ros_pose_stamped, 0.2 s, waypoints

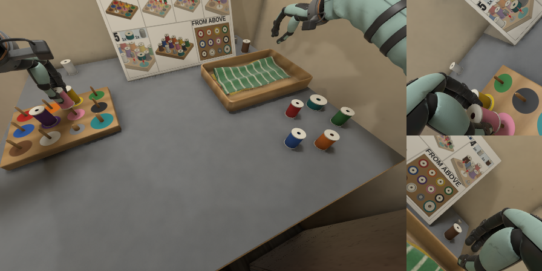R 850 -235 107, 34 14 -93, 85 38 37, 14, tips 13 26 104, 17 53 105, 4 53 105. L 594 327 87, -2 3 -100, -92 -40 1, 23, tips 13 -21 105, 18 -55 105, 4 -57 105. Base. Head 0 28. Camera 305 0 313, 60 0 -80, 0 -100 0
right_pose: {position: {x: 0.8500, y: -0.2347, z: 0.1071}, orientation: {x: 0.537, y: 0.823, z: 0.156, w: 0.106}}
right_gripper: {position: 0.0143}
right_thumb: {thumb_x: 0.0128, thumb_y: 0.0258, thumb_z: 0.1042}
right_index: {index_x: 0.0173, index_y: 0.0529, index_z: 0.1051}
right_middle: {middle_x: 0.0038, middle_y: 0.0527, middle_z: 0.1050}
left_pose: {position: {x: 0.5942, y: 0.3274, z: 0.0869}, orientation: {x: -0.837, y: 0.548, z: 0.017, w: 0.006}}
left_gripper: {position: 0.0226}
left_thumb: {thumb_x: 0.0132, thumb_y: -0.0206, thumb_z: 0.1046}
left_index: {index_x: 0.0175, index_y: -0.0549, index_z: 0.1049}
left_middle: {middle_x: 0.0037, middle_y: -0.0566, middle_z: 0.1055}
base: {forward: 0.0000, left: 0.0000, turn_left: 0.000}
head: {pan: 0.000, tilt: 0.489}

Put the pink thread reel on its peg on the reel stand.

right_pose: {position: {x: 0.8499, y: -0.2346, z: 0.1074}, orientation: {x: 0.537, y: 0.822, z: 0.156, w: 0.106}}
right_thumb: {thumb_x: 0.0128, thumb_y: 0.0258, thumb_z: 0.1040}
right_index: {index_x: 0.0174, index_y: 0.0527, index_z: 0.1051}
right_middle: {middle_x: 0.0041, middle_y: 0.0528, middle_z: 0.1051}
left_pose: {position: {x: 0.5933, y: 0.3268, z: 0.0821}, orientation: {x: -0.837, y: 0.547, z: 0.016, w: 0.006}}
left_gripper: {position: 0.0078}
left_thumb: {thumb_x: 0.0140, thumb_y: -0.0344, thumb_z: 0.1015}
left_index: {index_x: 0.0172, index_y: -0.0472, index_z: 0.1025}
left_middle: {middle_x: 0.0033, middle_y: -0.0509, middle_z: 0.1035}
base: {forward: 0.0001, left: -0.0001, turn_left: 0.000}
